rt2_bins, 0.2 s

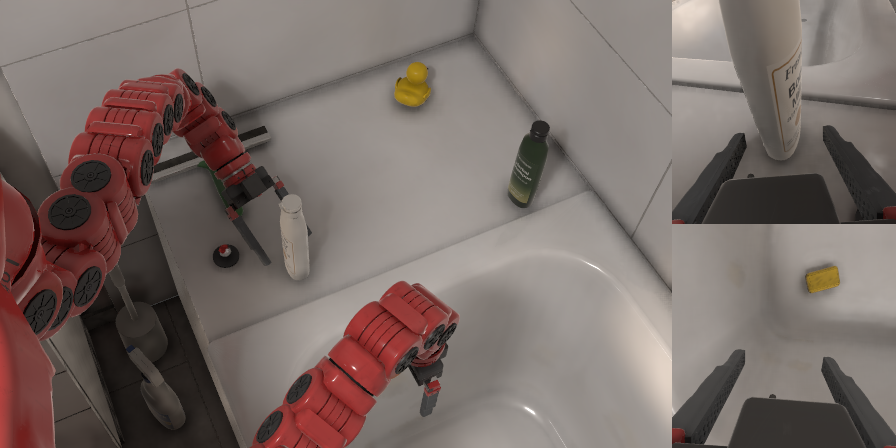R 600 24 50, 0 0 -100, 0 -100 0, 80. L 518 353 45, 23 -80 -55, -96 -28 0, 80. Camera 277 -412 1322, 22 50 -84, 91 -42 -1

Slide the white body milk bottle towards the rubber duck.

0 128 128 128 128 128 128 0 132 112 127 128 128 128 0
